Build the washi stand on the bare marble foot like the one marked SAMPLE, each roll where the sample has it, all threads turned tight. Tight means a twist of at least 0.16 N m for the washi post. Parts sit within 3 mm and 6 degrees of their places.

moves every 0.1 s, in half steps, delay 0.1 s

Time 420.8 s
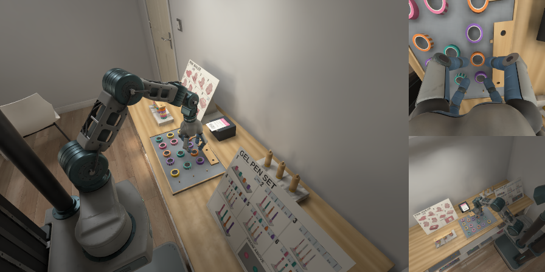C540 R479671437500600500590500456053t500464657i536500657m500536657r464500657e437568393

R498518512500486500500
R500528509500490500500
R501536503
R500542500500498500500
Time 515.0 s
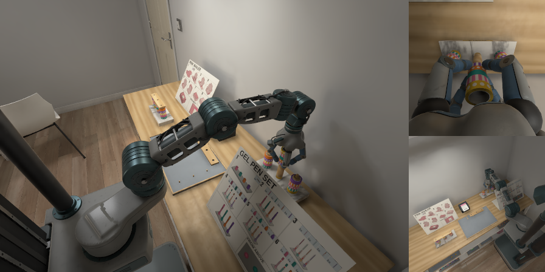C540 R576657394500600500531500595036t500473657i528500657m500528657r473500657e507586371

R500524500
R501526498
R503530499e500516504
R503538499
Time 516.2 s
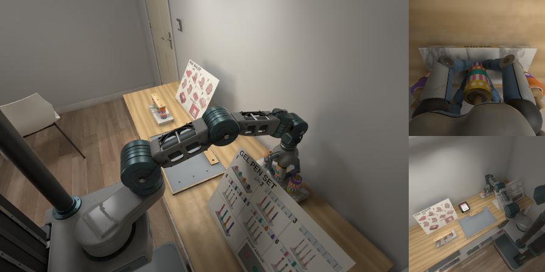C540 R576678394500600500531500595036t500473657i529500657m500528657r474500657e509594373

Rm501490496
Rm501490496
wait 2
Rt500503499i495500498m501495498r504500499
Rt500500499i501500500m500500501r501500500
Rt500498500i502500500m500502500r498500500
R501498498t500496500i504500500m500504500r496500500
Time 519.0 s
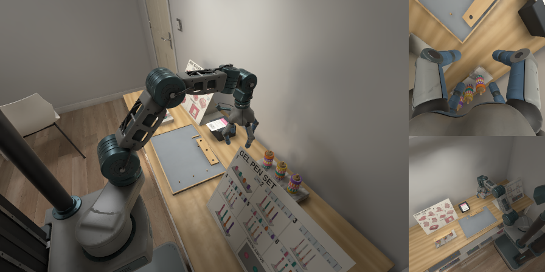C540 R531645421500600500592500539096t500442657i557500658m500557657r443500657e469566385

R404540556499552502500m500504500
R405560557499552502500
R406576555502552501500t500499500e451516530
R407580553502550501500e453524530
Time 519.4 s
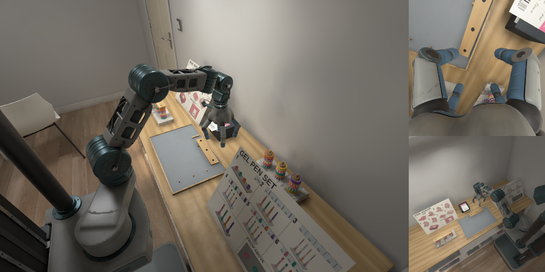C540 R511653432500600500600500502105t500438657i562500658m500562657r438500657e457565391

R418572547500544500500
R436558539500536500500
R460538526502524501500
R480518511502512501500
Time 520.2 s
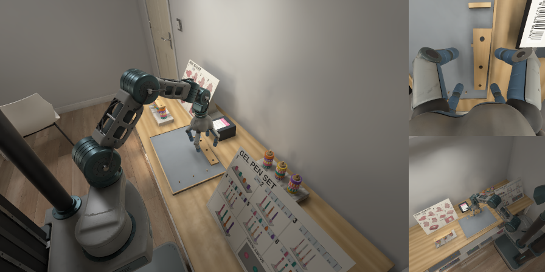C540 R491671444500600500594500465105t500438657i562500658m500562657r438500657e448571398

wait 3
R499502497t500499500i501500500m500501500r498500500
R499504497t500497500i503500500m500503500r497500500
R500510496501502498500r497500500
R500516496503502499500
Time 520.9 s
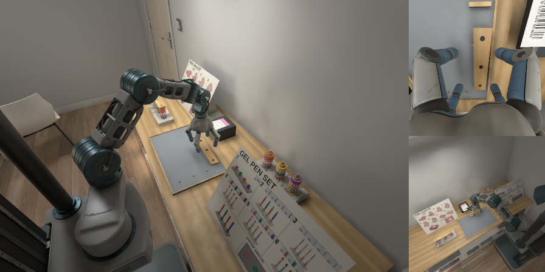C540 R491671443500600500594500465108t500436657i563500658m500563658r436500657e448571398

R500524496503502502500
R499532497507500504500i501500500
R501538498507500504500
R501536498505500503500
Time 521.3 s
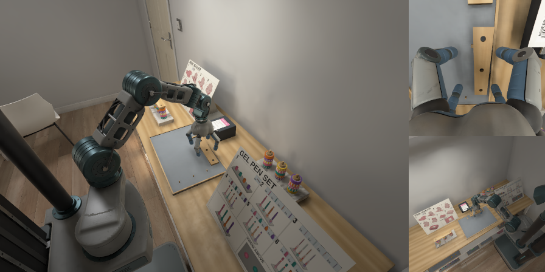C540 R491677443498600504593503465111t500435657i565500658m500565658r435500657e449572398

R500528500
R500516500503500499500t500506500i494500500m500494500r506500500
Rt500512500i488500500m500488500r512500500
Rt500512500m500488500r512500500
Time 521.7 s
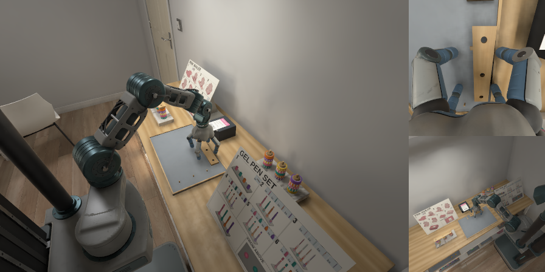C540 R491682443498600505593504465105t500438657i563500658m500562658r437500657e452575398

Rt500512500i488500500m500488500r512500500
Rt500501500i498500500m500498500r502500500
Rt500505499i490500498m500490498r510500498
R500500500t500511497i480500495m500480495r520500495
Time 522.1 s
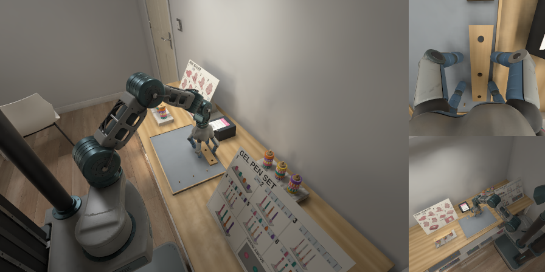C540 R491682443498600506593504465084t500449657i552500658m500552658r448500657e451574398

R500502500t500523494i467500490m500467490r533500490
R500504500m500473492r526500492
R500506500t500494503i512500504m500511504r488500504
Rt500496503i505500503m500504503r496500503
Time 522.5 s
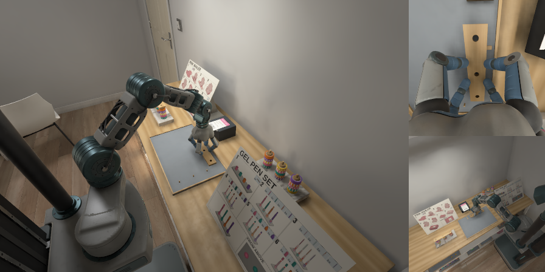C540 R491682443498600506593504465052t500464654i533500653m500534654r465500654e451575398

R500508500t500504500i493500499m500491499r509500499
Rt500512497i482500495m500482495r518500495
Rt500507498i490500497m500489497r512500497
Rt500500501i500500501m500497500r503500500
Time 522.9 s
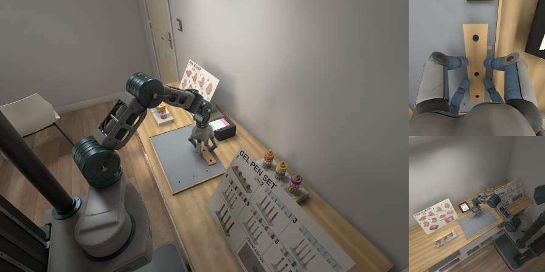C540 R491682443498600506593504465051t500464655i533500655m500534655r465500655e451575398

Rt500500501i499500500m500498500r503500500
Ri497500499m500496499r504500499
Rt500502500i496500499m500495499r506500499
Ri495500498m500494498r507500498
Rt500503499i493500498m500492498r508500498
Rt500504499i492500498m500491498r509500498
Rt500505498i491500497m500490497r511500497
Rt500506498i490500496m500489496r512500496
Ri488500496m500487496r513500496
Rt500507498i487500495m500486495r514500495
Rt500508498i486500495m500485495r515500495
Rt500509497i485500494m500484494r517500494
Rt500510497i484500494m500483494r518500494
Ri482500493m500481493r519500493
Rt500511496i481500492m500480492r520500492
Rt500512496i480500492m500479492r521500492
Rt500510497i483500493m500482493r518500493
R498510499497500501500t500502499i495500498m500494498r507500498
Rt500492501i509500501m500508501r493500501
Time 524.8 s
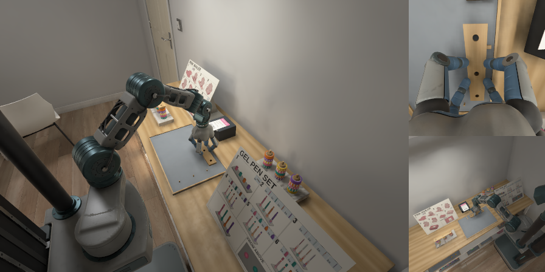C540 R492682443498600506593504465051t500464655i533500655m500534656r465500655e451575398

Rt500489502i514500502m500513502r488500502
Rt500488503i517500503m500515503r486500503
R497508498t500492502i514500502m500514502r487500502
R496504500t500498501i505500501m500506501r494500501
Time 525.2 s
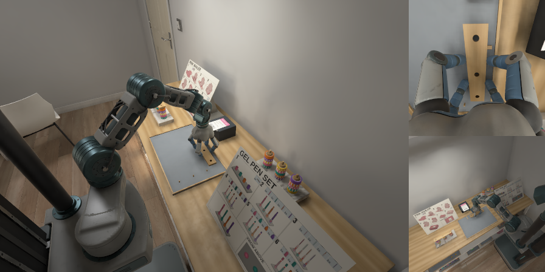C540 R491682443498600505593503465066t500456657i541500656m500541657r459500656e452575399

R496504500t500501500i499500500m500501500r499500500
Rm500498500r502500500
Ri498500500
Rt500513500i489500500m500488500r512500500
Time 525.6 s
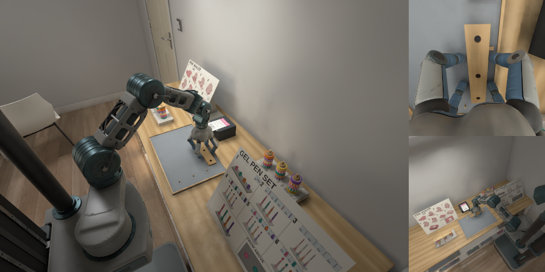C540 R491684443498600504593503465078t500452658i548500658m500549658r451500658e451575399

Ri488500500m500487500r513500500
Rt500514500i488500500m500487500r513500500
Rt500500499i501500499m500500499r513500499
Rt500507497i492500497m500491497r506500497
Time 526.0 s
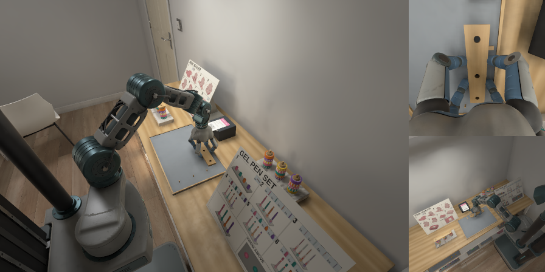C540 R491683443498600504593503465062t500461659i541500658m500542659r460500658e451575399

Rt500512495i484500494m500483494r512500495
R500502500t500516495i477500493m500477493r518500493
hold
hold
R500494500i480500494
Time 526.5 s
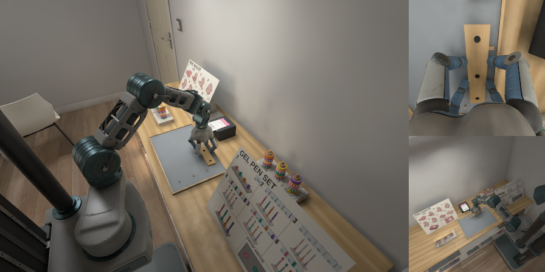C540 R491684443498600504593503465059t500462658i540500657m500541658r462500657e451575399

R500484500
R500460500497500498500
R501436498493500496500
R510418494493500496500
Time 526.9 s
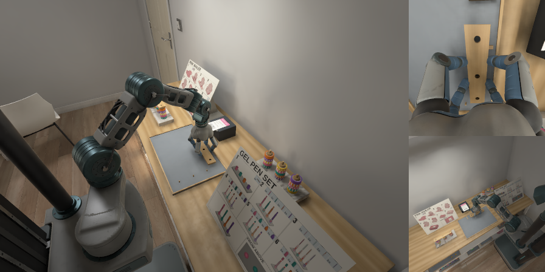C540 R491680443498600504593503465059t500462658i540500657m500541658r462500657e450573398

R523410483m501480494e487472479
R547410470m501480494
R564414456497498501500m501479493
R579436446m501479493
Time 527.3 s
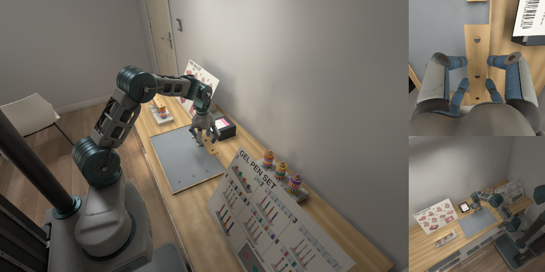C540 R495662440500600501594500465059t500462658i540500657m500541658r462500657e447567394

R586458443m502479494
R589480440500498500500m502480494
R590492439m502479494
R590500439m502479493
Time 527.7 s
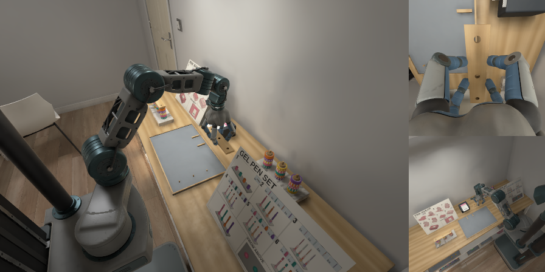C540 R512652428500600500594500466059t500462658i540500657m500541658r462500657e456565388

R589500440m502479493
R589500440m502479493
R589500438498498499500m502479493e560522479
R590500439m502479493e562530480
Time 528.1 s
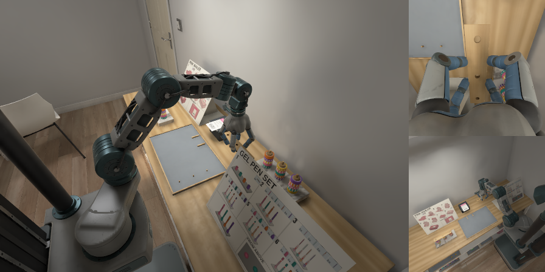C540 R529652417500600500594500466059t500462658i540500657m500541658r462500657e469567384

R589500440500498500500m502479493
R589500440m503479493
R585500440501498498500m503479493
R573500449m503479493
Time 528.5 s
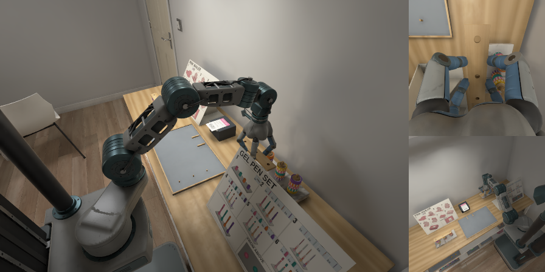C540 R550652403500600500595500468059t500462658i540500657m500541658r462500657e483573379

R560500460i479500493m503479493
R537500475m503479493
R520500486m503479493
Rm503479493
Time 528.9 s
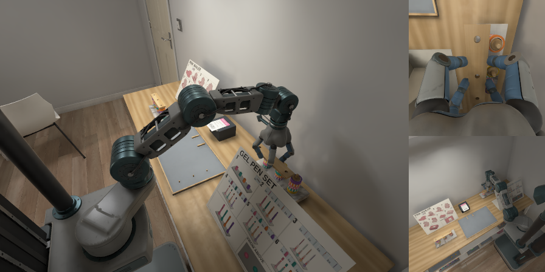C540 R562652394500600500595500468059t500462658i540500657m500541658r462500657e493577374

Rm503479493
Rm503479493
Rm503479493
Rm503479493
Rm503479493
Rm504479493
Rm504479493
Rm504479493r517500494
Rm504479493
Rm504479493
R504500500m504479493
R506500501m504479493
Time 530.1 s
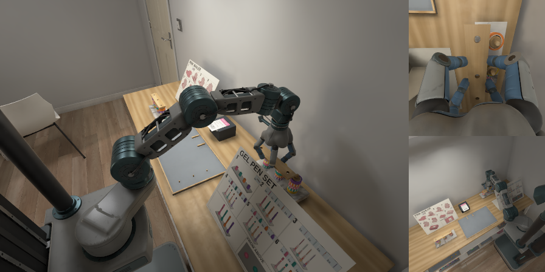C540 R563652394500600500595500468059t500462658i540500657m500541658r462500657e494577374

R517500503m504479493
R531502506m504479493
R542504508m504479493
R544506507m504479493r516500494
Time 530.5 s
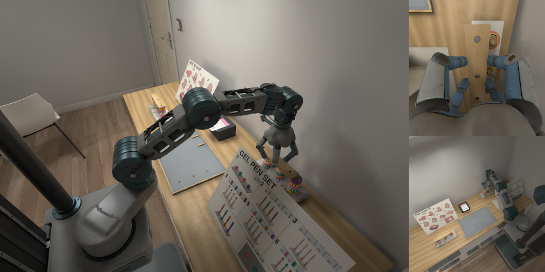C540 R566652395500600500595500468059t500462658i540500657m500541658r462500657e497579374

R535506506m504479493
R520506505m504479493
R510510503m504479493
R502514501m504479493
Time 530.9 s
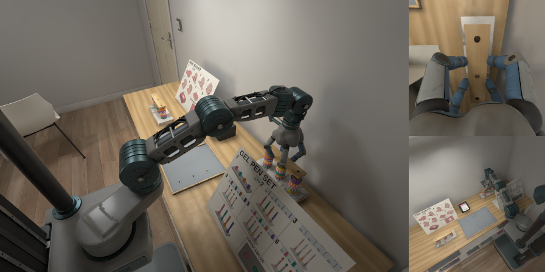C540 R574654396500600500595500468059t500462658i540500657m500541658r462500657e505585373

R500514500m504479493
R500512500m504479493
R500506500m504479493r516500495
Rm504479493
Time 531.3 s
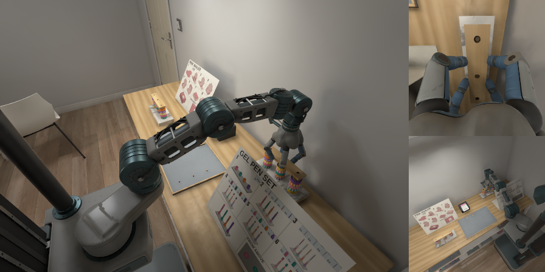C540 R574656396500600500595500468059t500462658i540500657m500541658r462500657e505586373

Rm505479493
Rm505479493
R500500500m505479493
Rm505479493
R498506499t501514496m505479493r515500495
R498510499m505479493
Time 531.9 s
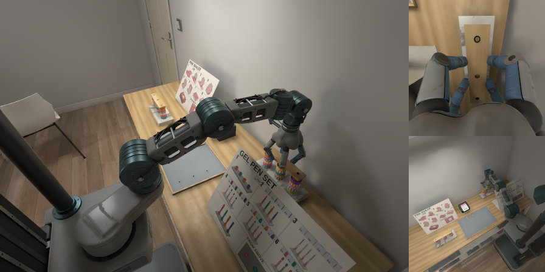C540 R574657396500600500595500468059t500462658i540500657m500541658r462500657e505587373

R500512500m505479493
R500510500m505479493
R500506500m505479493
Rm505480493
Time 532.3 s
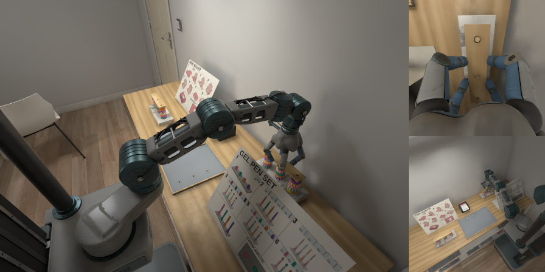C540 R574659396500600500595500468059t500462658i540500657m500541658r462500657e505587373

Rm505480493
Rm505480493
Rm505480493
Rt500507498i489500497m503490497r508500498
Rt500501500i501500500m500500501r501500500
Rt500498500i502500500m500502500r498500500
Rt500496500i504500500m500504500r496500500
R500494500t500490500i509500500m500508499r491500500
R500488500t500489499i509500499m500509499r490500499
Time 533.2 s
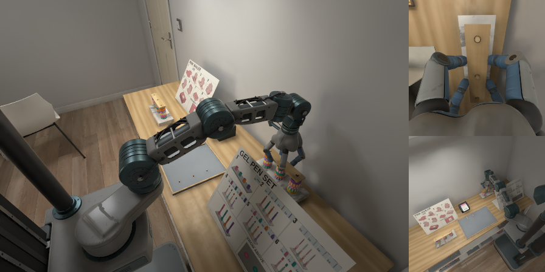C540 R574659396500600500595500468063t500460658i543500658m500543658r460500658e505587373

R497472501t500493500i505500500m500505500r493500500
R496450502t500499500i500500499m500501500r497500500e497490501
R486434508t500499500i499500500r499500500
R467434518499500502500t500500499r499500500
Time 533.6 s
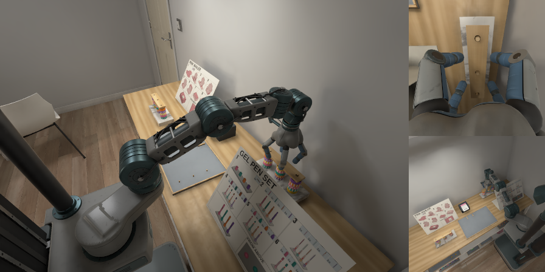C540 R573655396501600500595500468082t500450658i551500657m500551657r451500657e505585373

R444448533t500497500i502500500m500502500r497500500
R424470544t500498500
R413488552t500496500i504500500m500504500r496500500
R407496553t500497500
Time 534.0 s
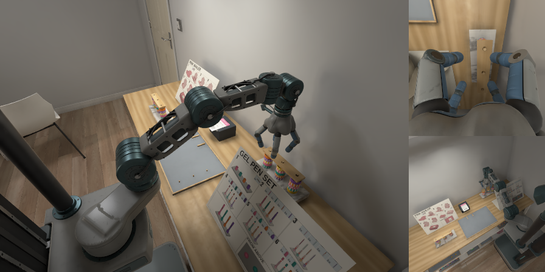C540 R563643402500600500595500468083t500449657i551500657m500551658r449500657e496578377

R407500553
R409500554e422476527
R417500549r499500500
R428500542
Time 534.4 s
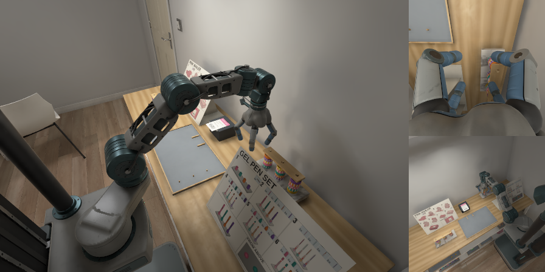C540 R544643413500600500595500468089t500446657i553500657m500554658r447500657e479570383

R451500530
R472500516
R489500507
hold
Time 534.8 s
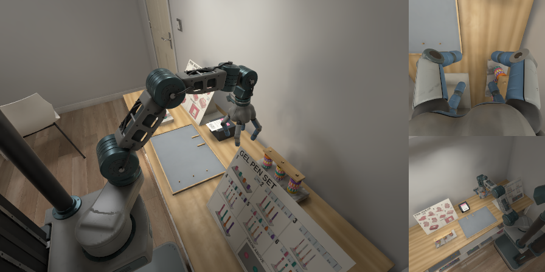C540 R533643420500600500595500468089t500446657i553500657m500554658r446500657e470568385

hold
hold
hold
hold
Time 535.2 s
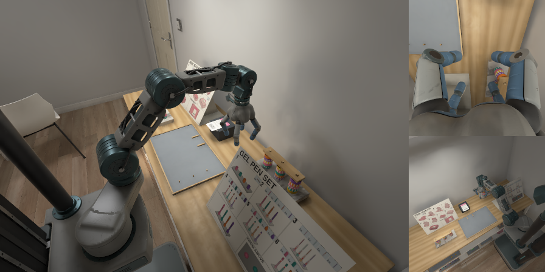C540 R533643420500600500595500468089t500446657i553500657m500554658r446500657e470568386

hold
hold
hold
hold
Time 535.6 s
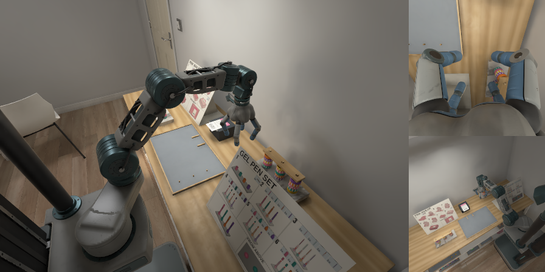C540 R533643420500600500595500468089t500446657i553500657m500554658r446500657e470568386

done
